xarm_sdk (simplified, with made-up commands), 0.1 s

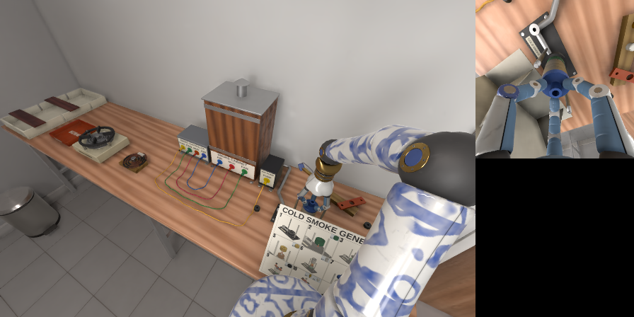R 473 -95 972, -1 -1 -100, 8 -100 1, 30, tips 0 -23 146, 21 12 146, -20 11 146. Base. Camera 23 156 1609, 73 4 -69, 6 -100 0
arm.set_servo_cartesian([473.2, -95.4, 971.8, 179.6, 0.7, 4.8])
arm.set_gripper_position(182)
arm.move_thumb(0.0, -22.9, 146.2)
arm.move_index(20.8, 11.7, 146.2)
arm.move_middle(-19.9, 11.1, 146.2)
base.move(0.0, 0.0, 0.0)

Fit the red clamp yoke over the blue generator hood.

arm.set_servo_cartesian([473.4, -95.9, 980.1, 179.6, 0.4, 5.1])
arm.set_gripper_position(189)
arm.move_thumb(0.0, -25.0, 146.2)
arm.move_index(22.2, 12.7, 146.3)
arm.move_middle(-21.6, 12.2, 146.2)
base.move(0.1, 0.0, 0.0)
